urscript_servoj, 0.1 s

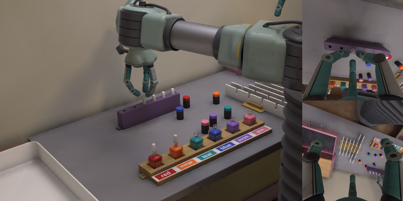R joints 109 32 -80 106 -116 131 121, 433 -130 300, 0 0 -100, 0 100 0, 142, tips 0 -82 147, 71 41 147, -71 41 147. L joints 94 34 -103 61 -112 99 -43, 624 301 96, 0 0 -100, 78 -63 0, 20, tips 0 18 146, 15 -9 146, -16 -9 147. Torso joints 305. Base. Camera -531 749 616, 85 -34 -41, -40 -91 -6
servoj([1.8983, 0.5613, -1.3916, 1.8553, -2.0326, 2.2934, 2.1036]) # right
rq_move(0) # right
set_thumb([0.000, -0.082, 0.147]) # right
set_index([0.071, 0.041, 0.147]) # right
set_middle([-0.071, 0.041, 0.147]) # right
servoj([1.6487, 0.5921, -1.7995, 1.0693, -1.9563, 1.7294, -0.7500]) # left
rq_move(219) # left
set_thumb([0.000, 0.018, 0.146]) # left
set_index([0.015, -0.009, 0.146]) # left
set_middle([-0.016, -0.009, 0.147]) # left
set_torso([0.305])
set_base([0.000, 0.000, 0.0000])

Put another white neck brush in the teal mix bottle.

servoj([1.6175, 0.5900, -1.7939, 1.0662, -1.9594, 1.7002, -0.7362]) # left
rq_move(218) # left
set_index([0.016, -0.009, 0.146]) # left
set_middle([-0.015, -0.009, 0.146]) # left
